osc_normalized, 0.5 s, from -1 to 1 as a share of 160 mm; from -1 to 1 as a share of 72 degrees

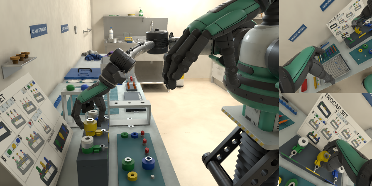R 552 -20 155, 0 1 -100, 100 6 0, 34, tips 15 22 124, 24 71 125, 6 71 125, -10 42 57, -22 41 52. L 323 275 378, 0 0 -100, -100 0 0, 96, tips 15 12 123, 21 -106 124, 4 -106 125, -13 -107 122, -28 -104 102. Base. Camera 476 653 483, -11 -94 -32, -99 11 2

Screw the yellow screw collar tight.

[0.005, 0.003, 0.000, -0.005, -0.004, -0.645, 0.64, 0.026, 0.160, -0.074, -0.009, -0.066, -0.022, -0.003, -0.070, -0.031, 0.001, 0.009, -0.001, -0.001, 0.002, -0.008, 0.000, 0.000, 0.000, 0.000, 0.000, 0.000, -1.00, 0.000, 0.000, 0.000, 0.000, 0.000, 0.000, 0.000, 0.000, 0.000, 0.000, 0.000, 0.000, 0.000, 0.000, 0.000, 0.000, 0.000, 0.000]
